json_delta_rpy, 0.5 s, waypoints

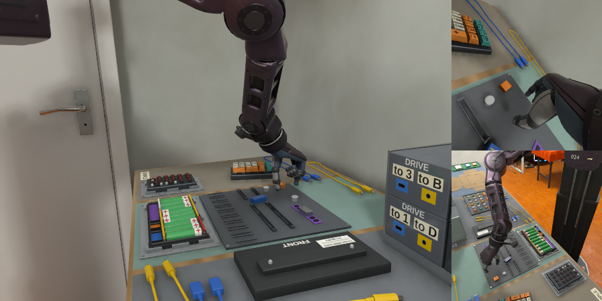R 552 -234 28, 0 0 -100, 95 -30 0, 29, tips 12 11 104, 12 68 105, 5 36 62, -8 34 55, -18 33 50. Base. Camera -119 -626 290, 73 64 -22, 65 -76 -5

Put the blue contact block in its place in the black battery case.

{"arm": {"position": {"x": -19.0, "y": 6.9, "z": 17.6}, "rotation": {"roll": 0.0, "pitch": 0.1, "yaw": -0.5}, "grip": 0.35, "thumb": {"thumb_x": 0.1, "thumb_y": -0.1, "thumb_z": 0.0}, "index": {"index_x": -0.4, "index_y": 0.1, "index_z": -0.2}, "middle": {"middle_x": 0.0, "middle_y": 0.0, "middle_z": -0.2}, "ring": {"ring_x": 0.0, "ring_y": -0.4, "ring_z": -0.3}, "little": {"little_x": 0.1, "little_y": 0.4, "little_z": -0.6}}, "base": {"forward": 0.0, "left": 0.3, "turn_left": 0.0}}
